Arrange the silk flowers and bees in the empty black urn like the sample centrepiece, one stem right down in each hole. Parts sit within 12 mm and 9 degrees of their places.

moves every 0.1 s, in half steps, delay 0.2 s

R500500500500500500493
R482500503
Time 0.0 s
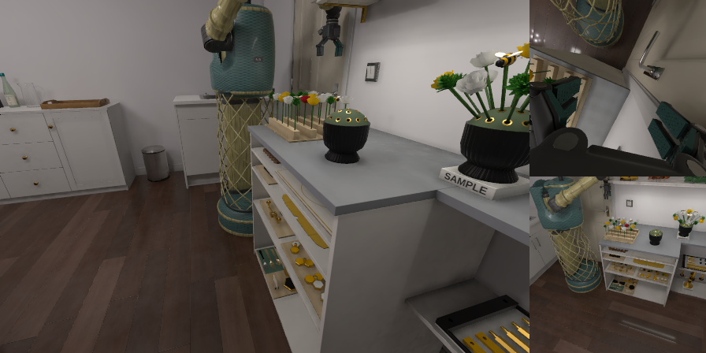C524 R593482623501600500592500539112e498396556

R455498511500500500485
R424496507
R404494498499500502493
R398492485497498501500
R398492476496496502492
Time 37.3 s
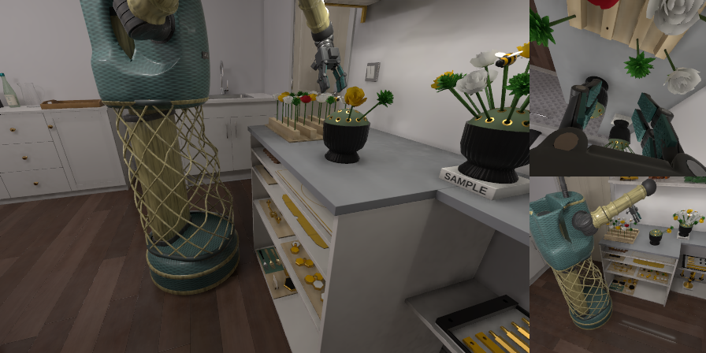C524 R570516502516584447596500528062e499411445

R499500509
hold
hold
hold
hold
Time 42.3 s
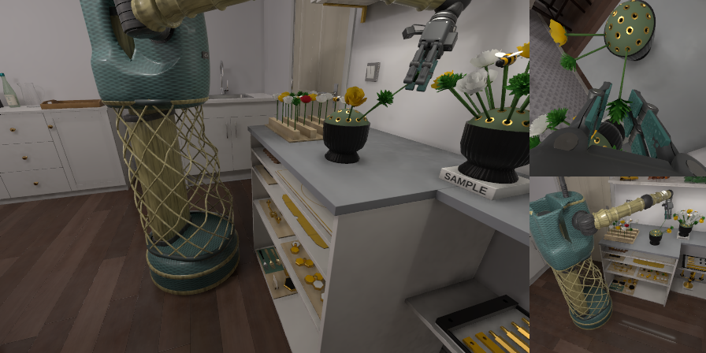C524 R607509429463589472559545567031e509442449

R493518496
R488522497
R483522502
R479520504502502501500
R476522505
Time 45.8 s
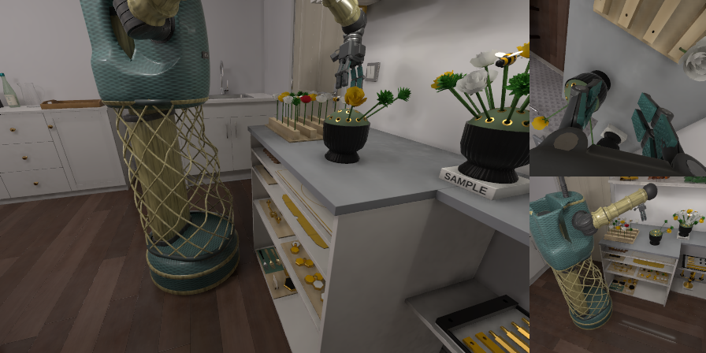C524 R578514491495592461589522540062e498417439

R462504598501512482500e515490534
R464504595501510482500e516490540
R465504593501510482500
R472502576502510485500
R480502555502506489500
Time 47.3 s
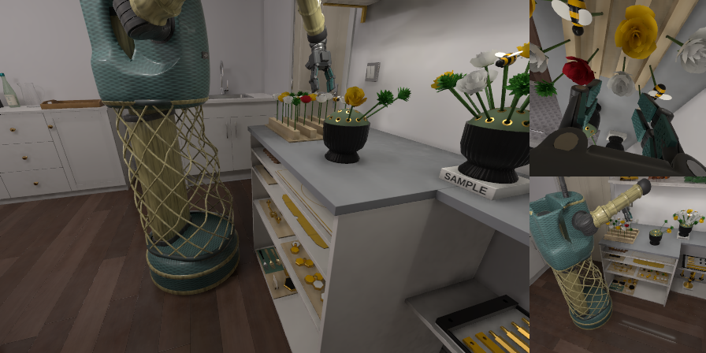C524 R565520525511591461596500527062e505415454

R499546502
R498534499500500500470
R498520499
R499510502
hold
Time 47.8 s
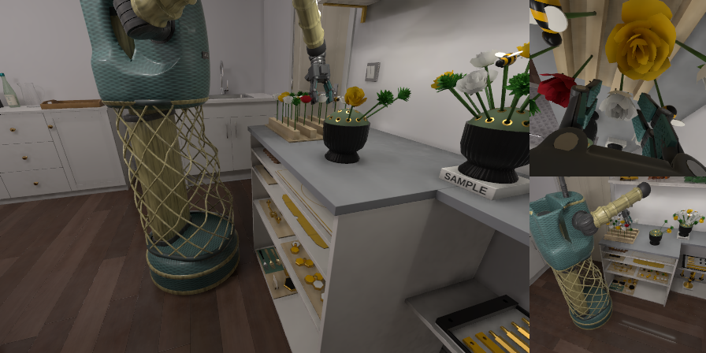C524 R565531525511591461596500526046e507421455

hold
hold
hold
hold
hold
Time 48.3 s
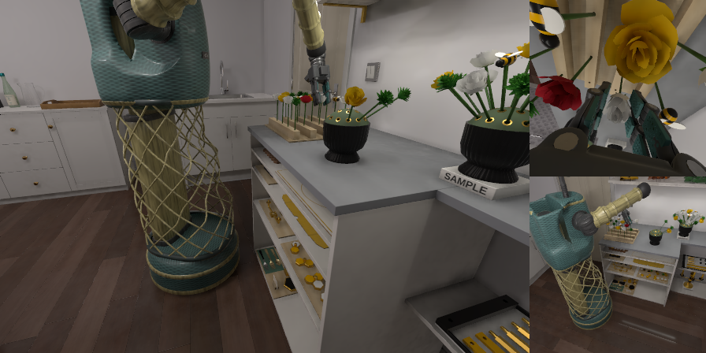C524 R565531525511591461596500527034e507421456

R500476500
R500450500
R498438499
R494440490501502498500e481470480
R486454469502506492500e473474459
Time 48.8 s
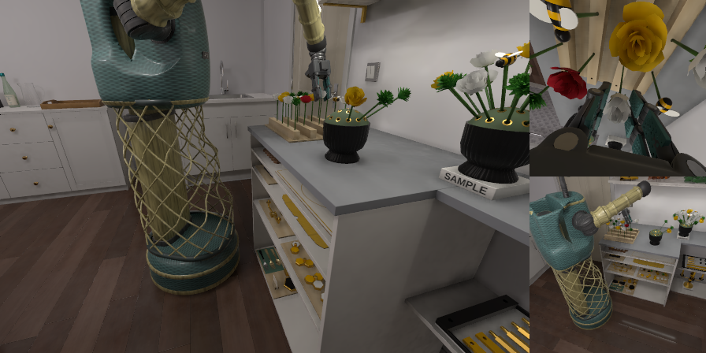C524 R565523525511591461596500527033e505416454

R477472448505510487500
R466482423507514483500
R457484406509516480500
R455486402510518478500
R455490402510520478500e419498393
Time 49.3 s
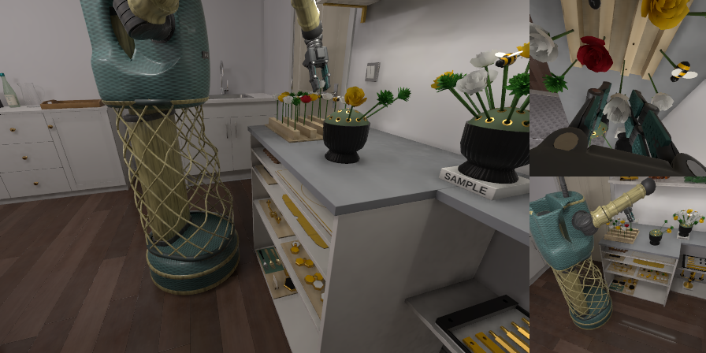C524 R558514509520591465598486516033e493409435

R457490403512520479500e411508393
R455492402512518479500e403510396
R455490402512518479500e397516399
R456490405514518480500
R456490405514518480500
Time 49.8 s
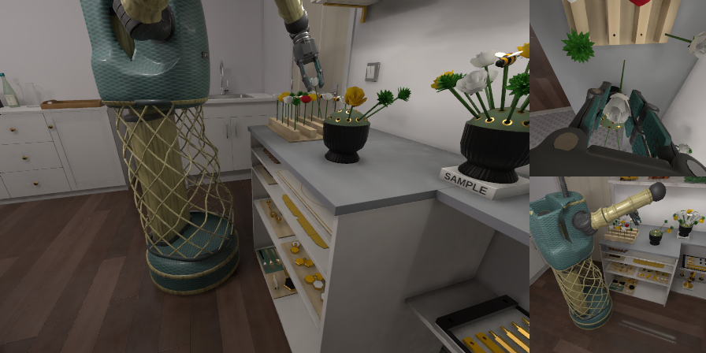C524 R545512481533590471593464496033e467411406

R456490405515518478500
R454492404514516480500
R456490405515516481500e358558425
R456492408515518481500
R461494408515516481500
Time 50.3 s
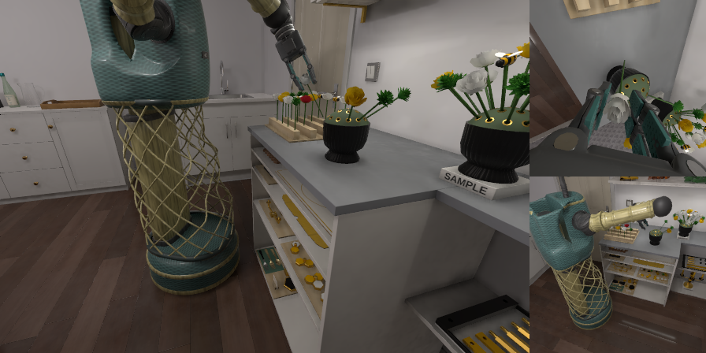C524 R533509454546586478583449475033e431422382

R466496416515514481500
R471498423514514483500
R478502439510510487500
R488502456505508491500
R496502479503504495500
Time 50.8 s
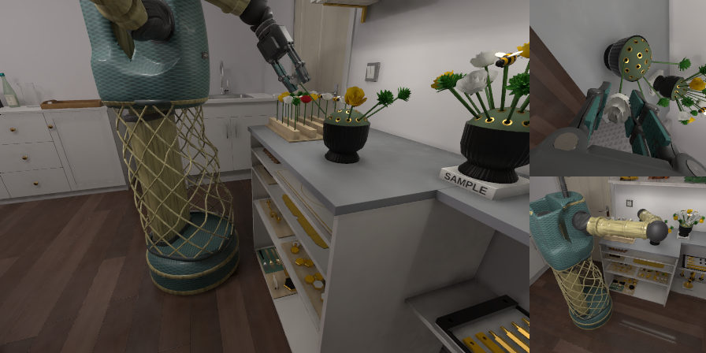C524 R524509433556581482570442458033e401436373

R499500497
hold
hold
R505502496
R509506492
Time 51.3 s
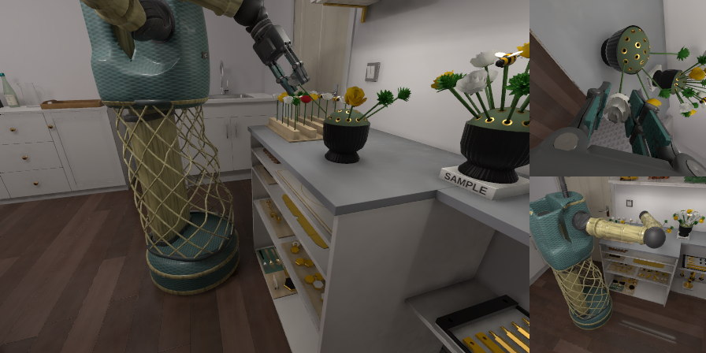C524 R523509429558579483567441456033e392442372

R514512492
R517516494
R520520502
R521522508
R523524509501502498500
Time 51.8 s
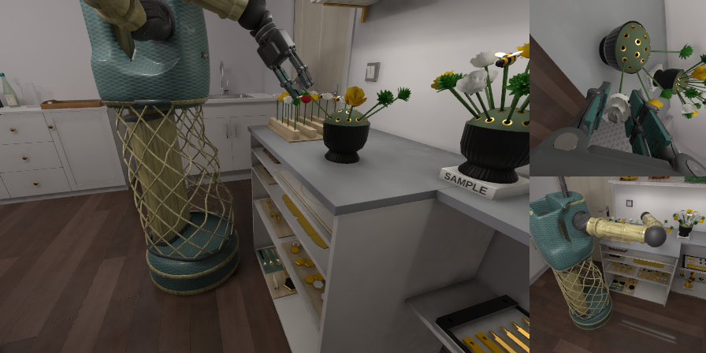C524 R526512427558579483567441456033e394441372

R523524509
R517518507499500497500
R510512503499498497520
R503506502
R497506501
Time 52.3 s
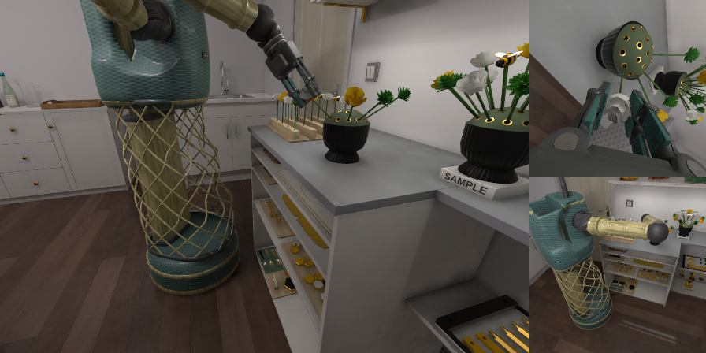C524 R532518429560578483566440456036e403439373

hold
hold
hold
hold
hold
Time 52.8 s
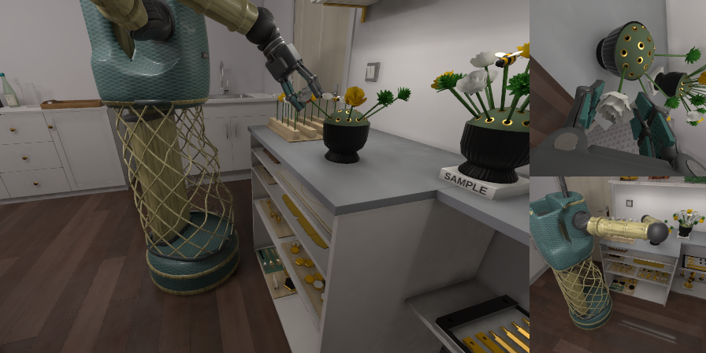C524 R532519429560578483566440456053e403439373

R483480502
R465462505
R461452512499500502500e456508496
R469456521497498505500e482502499
R490466541492496509500
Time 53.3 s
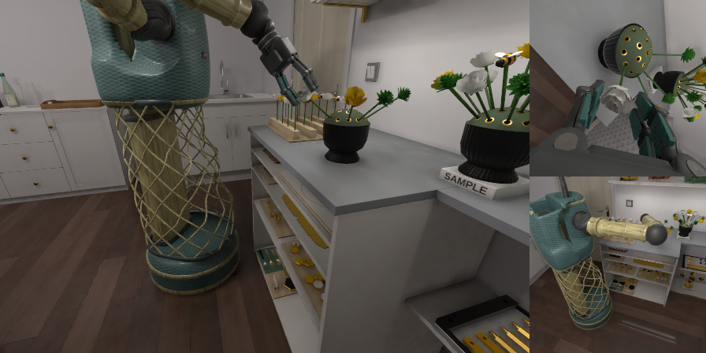C524 R526513429560578483566440456053e396441372

R512478560489494515500
R525492581486490517500e616444523
R531498594481488517500e640440534
R531504599481488517500e649436549
R532504597481488517509e646436559
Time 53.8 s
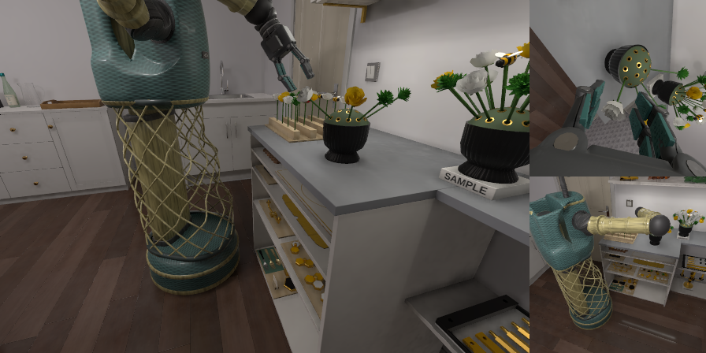C524 R528508444552583479575444466053e410433375

R531506599481486517500e644444571
R533506600481486517500e641446584
R532508601481488517500e638456593
R533508600481488517500e629466597
R533508602483486518500e620470604
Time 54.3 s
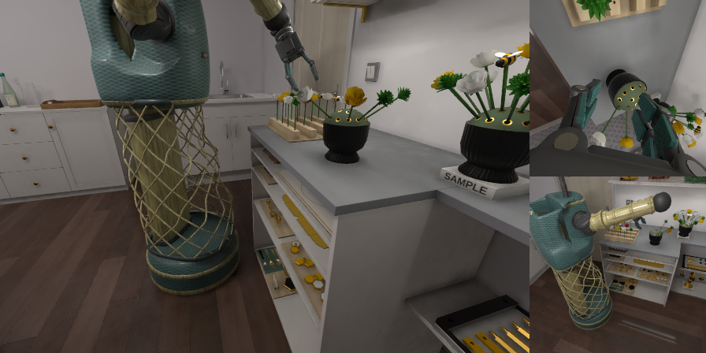C524 R537509471542585469586452485062e450416392

R534508601483486518500e609476607
R533508600483486518500e600484611
R533506600483486518500e592490613
R533506602485486519500e585494616
R533508602485488519500e578502617
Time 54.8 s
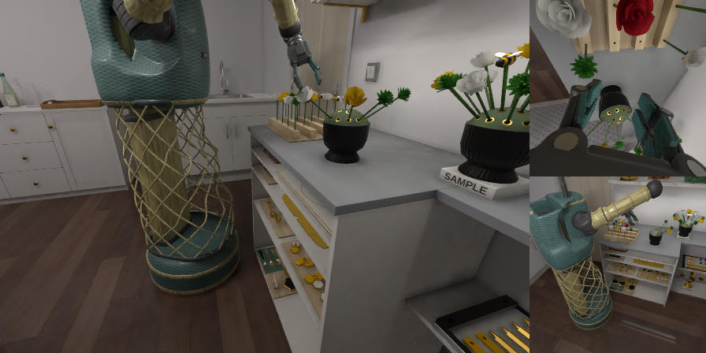C524 R547512502531585457595468506062e487408428

R532508597485488519500e568508613
R531508594485488519500e559512610
R532508597486486520500
R530508596486486520500
R526506582489490515500
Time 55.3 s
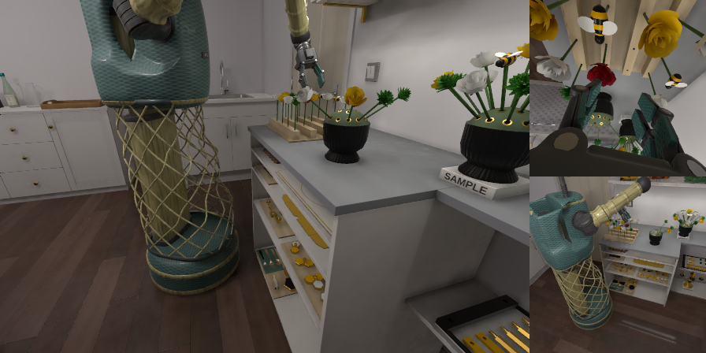C524 R555514526521583449597487519062e503409454

R518506561491492511500
R509502533
R503500511499498502500
hold
hold
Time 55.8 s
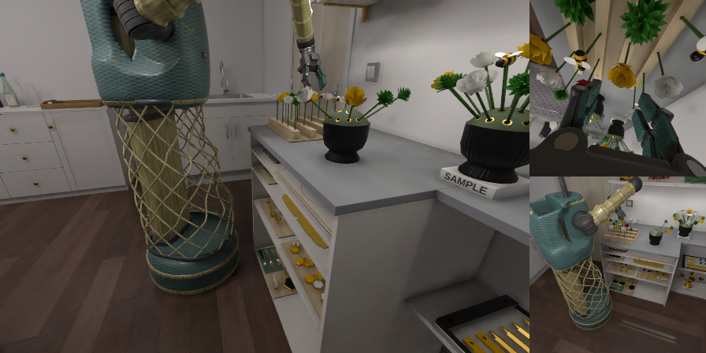C524 R560515543515581443596500526062e511414477

hold
hold
R501498498
R501500498
R501500498
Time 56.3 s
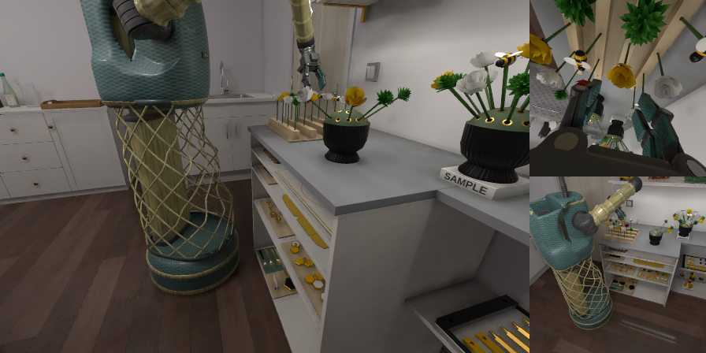C524 R560515543515581443596500527062e511414477

hold
hold
R499520502
R499540502
R499552502
R500554500
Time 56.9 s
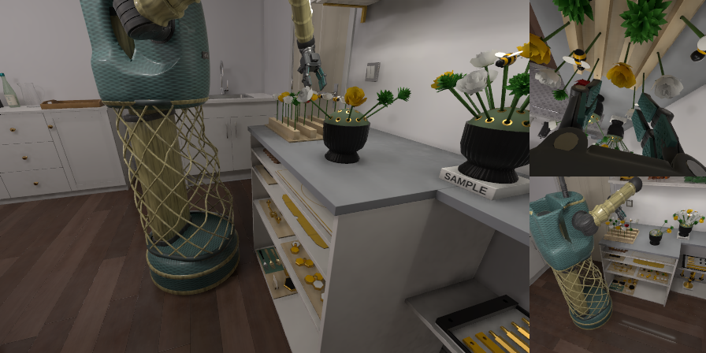C524 R560518543515581443596500527062e512416478

R498548499
R500536500501500498470e509530501
R499522502e505520499
R497510501
R497504501
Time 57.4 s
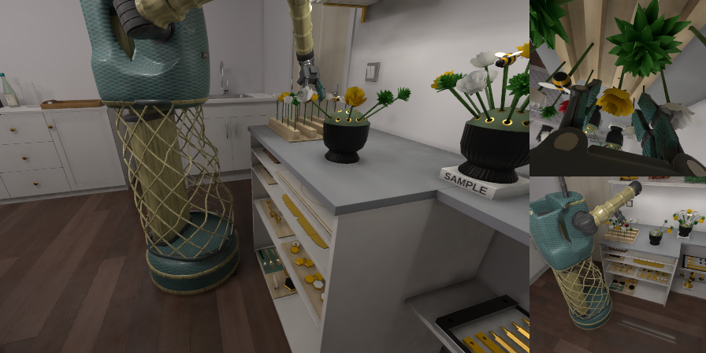C524 R560531543516581443596500526055e515423479

hold
hold
hold
hold
hold
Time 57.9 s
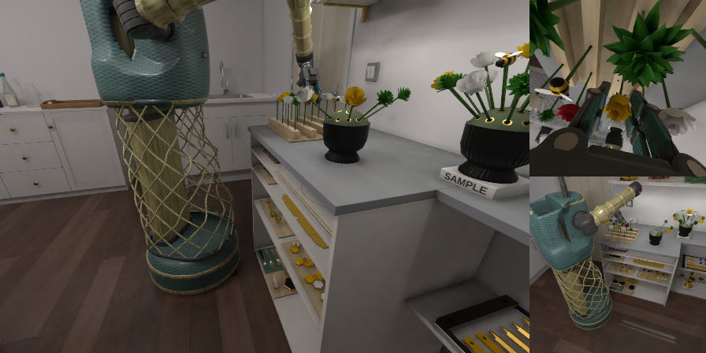C524 R560531543516581443596499527034e515423479

R500478500
R501452498
R502438497499500502500
R502440492
R513454473499498506500
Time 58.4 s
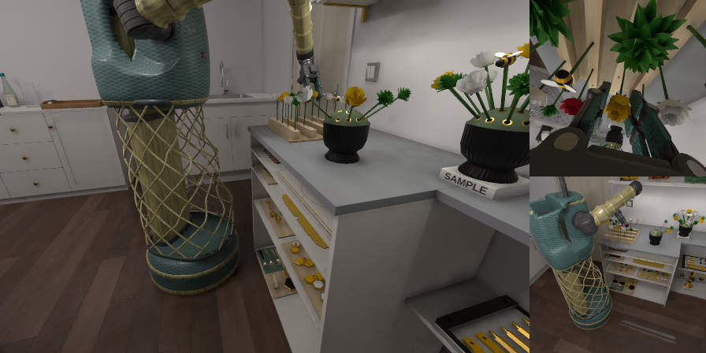C524 R560524543516581443596500527033e513418478

R526472450497494512500
R538486430496492519500
R546488413496490523500
R547490407496490523500
R547492407496490523500
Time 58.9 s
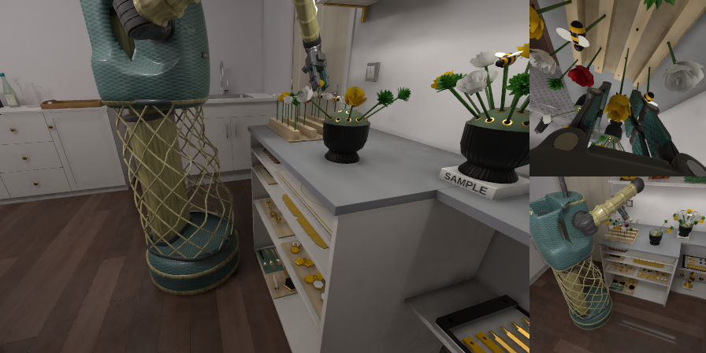C524 R567515530509581442594511531033e510415468

R547492407496488523500
R549494408496488523500
R549494408496490523500
R549494408496490523500e498522476
R547492407498488524500
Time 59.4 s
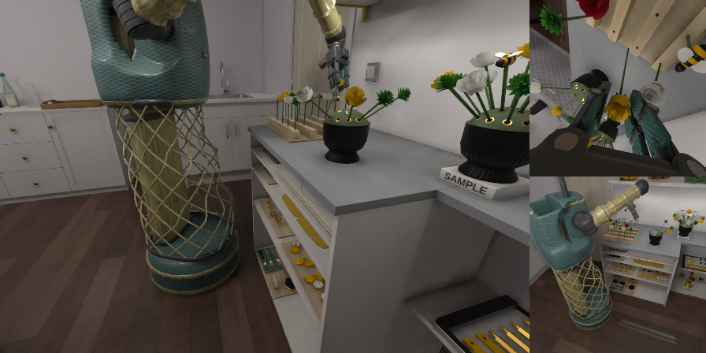C524 R580513504497580440585533540033e507418458

R548490405498488524500
R549490408498488524500
R548492410498488524500
R548490410498490524500
R547490411499490525500
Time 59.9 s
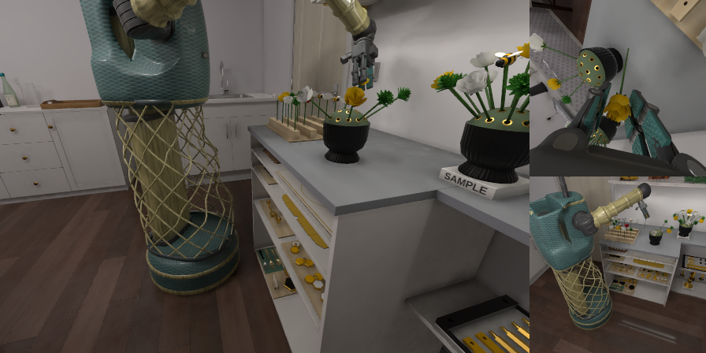C524 R593511478484577438570553547033e508424454

R544492419500490523500
R540490426500490521500
R533492443498492515500
R522494462498494511500
R510496483500496504497
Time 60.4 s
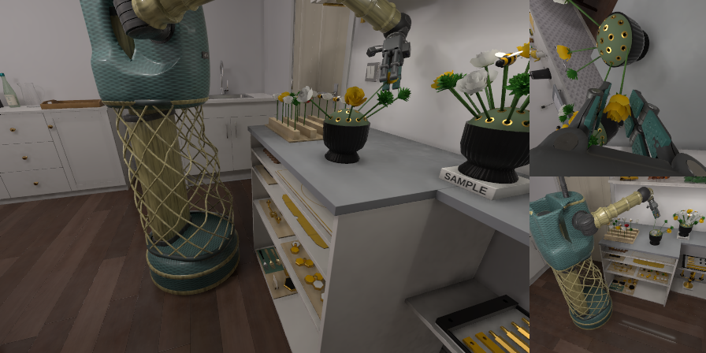C524 R604509457473573437554566552033e511431457

R503498495499498502496
R500498500498500499509
hold
R501500503
hold
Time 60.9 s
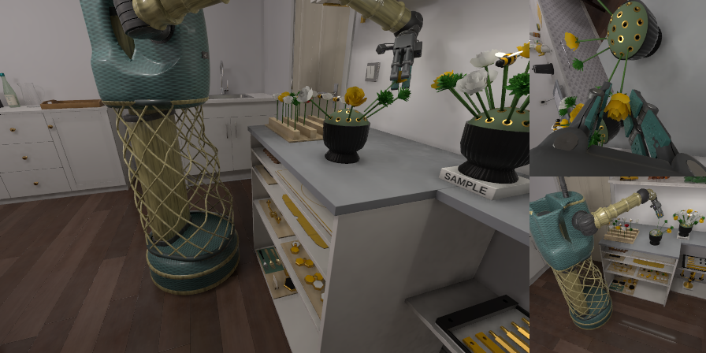C524 R607508451471571436549569553032e512433459

hold
hold
R496502502
R492506502
R489514496
R488518489
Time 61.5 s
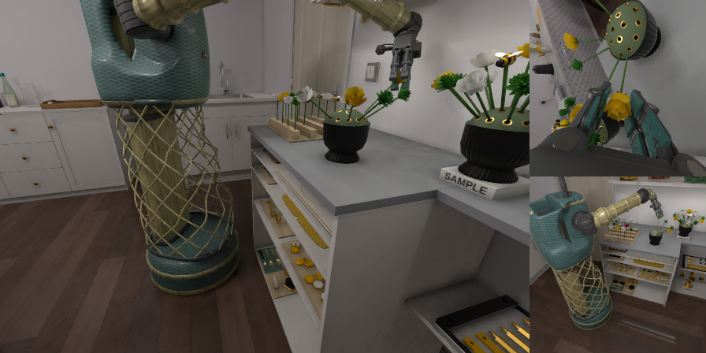C524 R607509451471571436549569553033e512433459

R485522489501500503500
R482524492
R479526492500502504500
R479526492499502506500
R484520495500502504500
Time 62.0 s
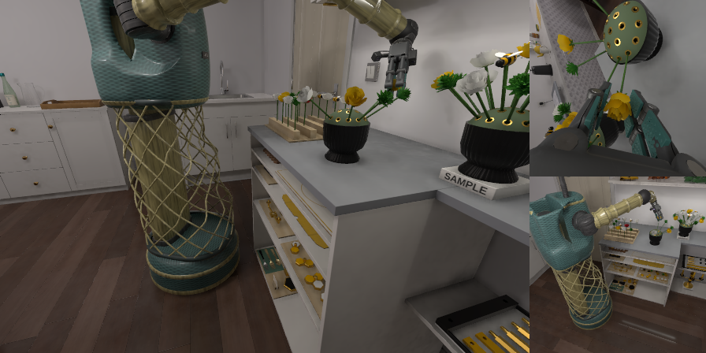C524 R603514449470571436549569553033e511434455

R490512497501502503520
R497508501
R499510502
R502506501
hold
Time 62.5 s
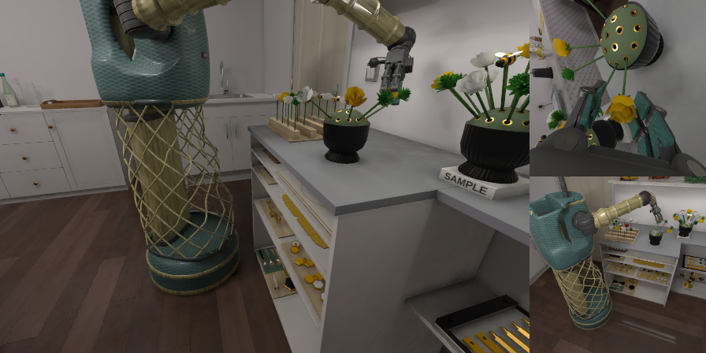C524 R600519448467570436547571553053e511437454

hold
hold
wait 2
R513480514
R524462530
R528456544500498496500
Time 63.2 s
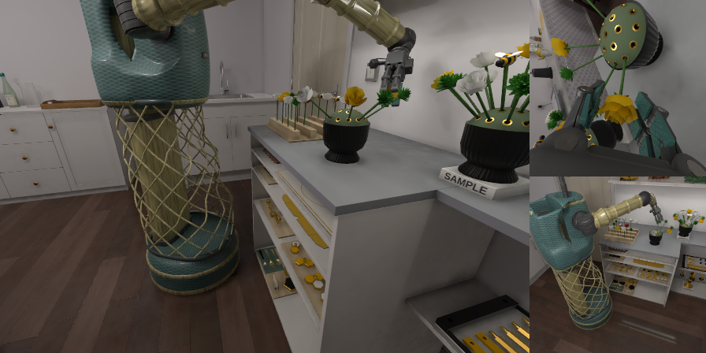C524 R600520448467570436547571553053e511437454

R522464550502498489500
R507476560503498479500
R490490570505498471500
R476502581504500472500
R472508592503502474509
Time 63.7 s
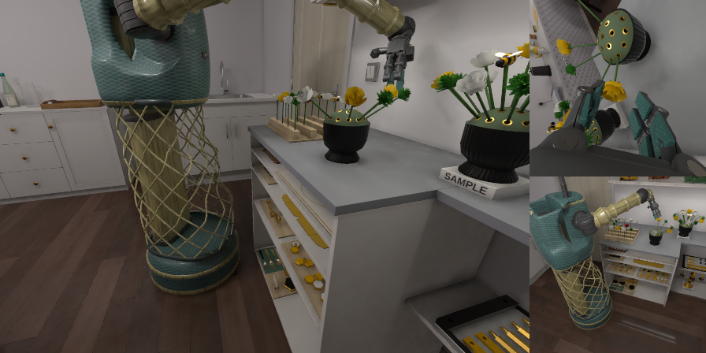C524 R606511460474573437552566554053e512432460

R472510597502502476500
R472506597502504476500
R468506599504506477500
R466506598507504476500
R467506601507504476500
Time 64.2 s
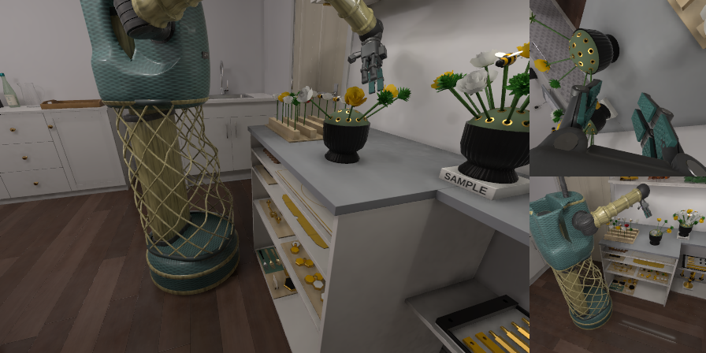C524 R598512487494579439569547555062e509422459

R467506601507504476500
R468506604507504476500e507494525
R468506599507506476500
R467506601507506476500
R467504601508504479500
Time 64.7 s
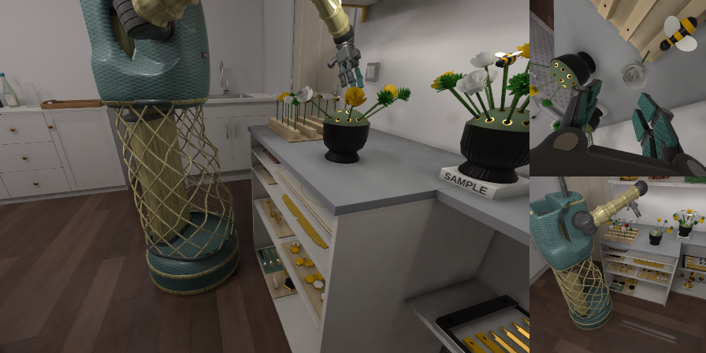C524 R589514515511582443580526554062e510419466

R468502604509504477500
R472502597509504477500
R476504578506504482500
R481504556505502487500
R491502532
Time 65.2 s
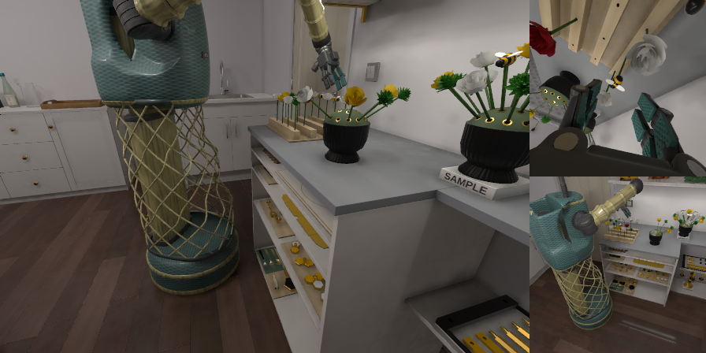C524 R580515543527581448586505552062e513416479

hold
hold
hold
R500520500
R499540502
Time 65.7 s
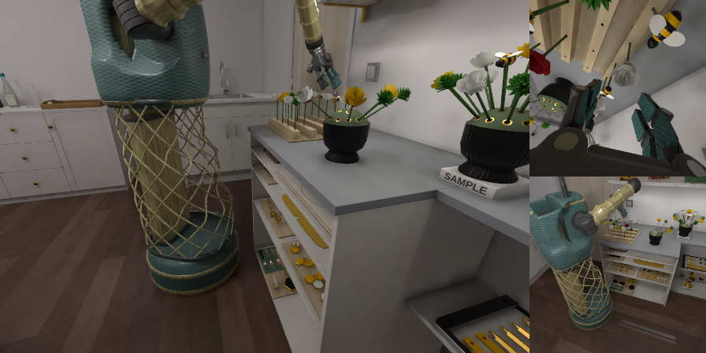C524 R579515548530581450586500551062e513416481

R500552500
R501552498e511536504
R498546499
R499536502501500498470
R499522502
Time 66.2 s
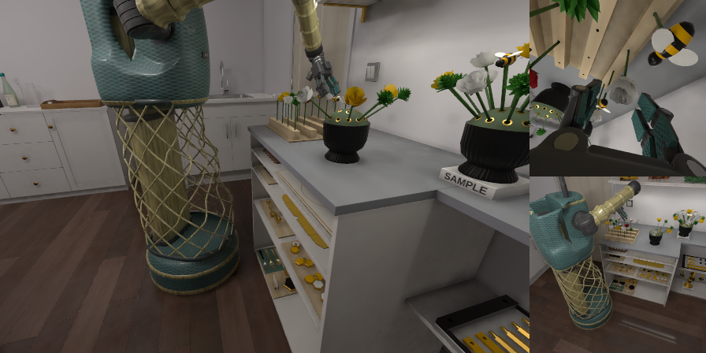C524 R579527548530581449586500551062e516424482

R499510502
hold
hold
hold
R501504498
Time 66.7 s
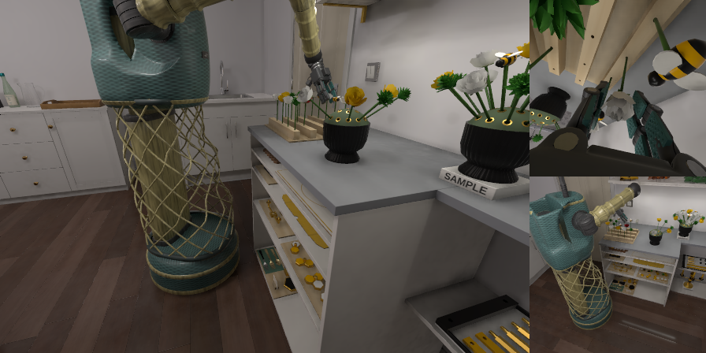C524 R579531549530581450586500551039e516426483

hold
hold
R498478499
R499454497
R499438497
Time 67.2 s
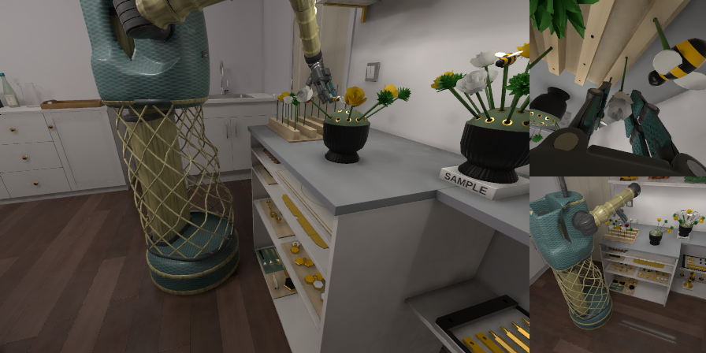C524 R579531548530581450586500551033e516425482

R497440494501500503500
R495452472503498506500
R492470447508496509500
R489478422514494512500
R489482406515494513500e464502382
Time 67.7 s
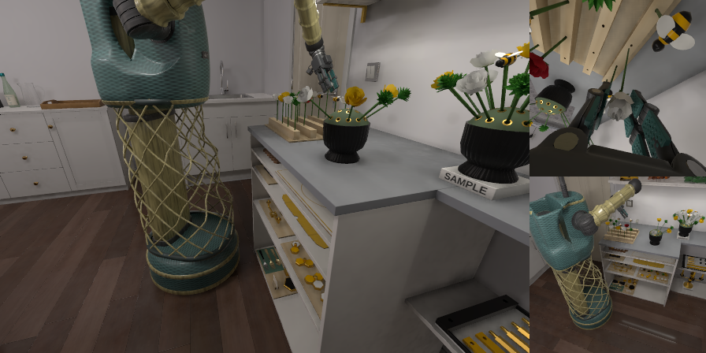C524 R578517544528583452585501552033e511416473

R497486401515494513500e460508382
R504490401516492512500
R510488402517492510500
R512490403517494510500
R516490401517496507500
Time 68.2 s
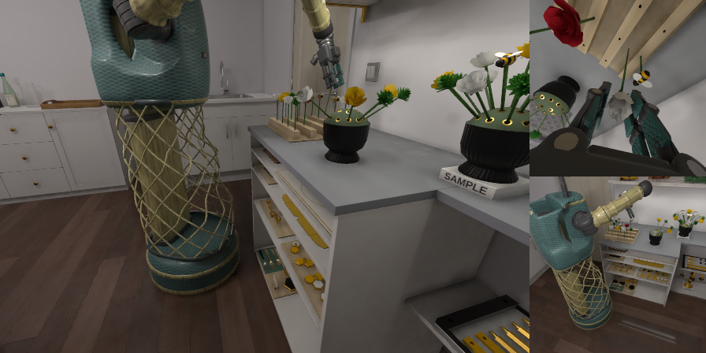C524 R577512518521592466581503558033e500417442

R517492399517496507500
R518492402517494507500
R519490400517494507500
R517490399518494506500e453528434
R519490400518494506500e454530439
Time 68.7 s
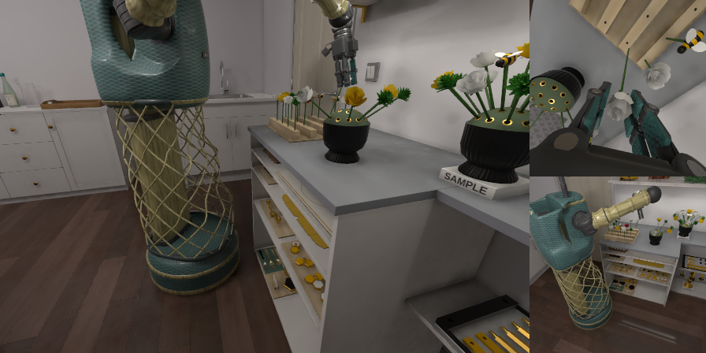C524 R582510491515597483578499563033e487422420

R518492402516494505500e459534446
R518492402516494505500e462532453
R517490403518494506500
R517490403518494506500
R517490406516494505500
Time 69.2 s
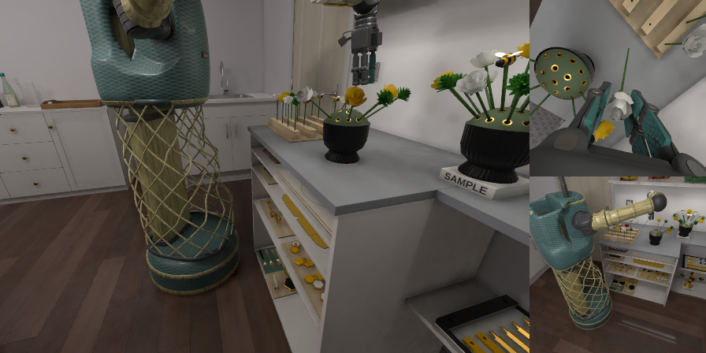C524 R586508463510599500574492567033e475430406

R518492409515494506500
R519492407515494506500
R518492409513494505500
R516496408510492506500
R514498411509490508500
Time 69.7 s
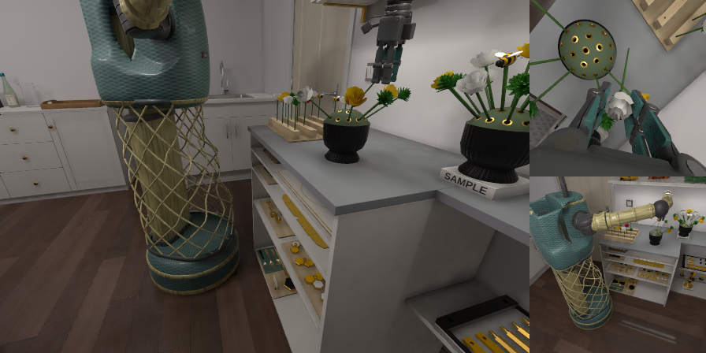C524 R591505436504599516571486569033e472437401

R516506417504490509500
R516512424498490511500
R511514444497490510500
R509514461496492507500
R505506480
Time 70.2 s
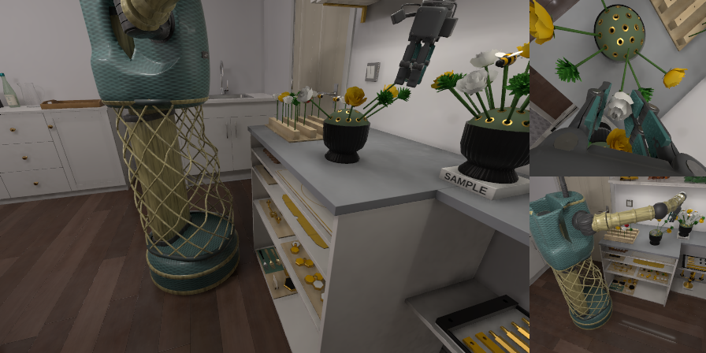C524 R595507413493597522565488575033e480442407

R502500497497498501500
hold
hold
hold
hold
